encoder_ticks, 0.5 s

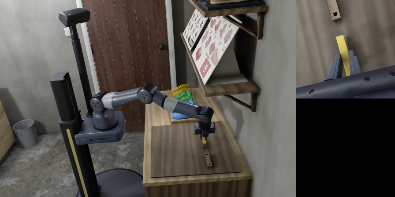R joints 28 78 20 20 92 -118, 664 -231 55, 1 38 -93, 100 -2 0, 17. Torso joints 498. Base. Camera 438 -1531 1005, -5 89 -45, 99 0 -10
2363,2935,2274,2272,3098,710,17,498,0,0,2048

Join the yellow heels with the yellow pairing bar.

2319,2810,2357,2280,3123,765,0,498,0,0,2048
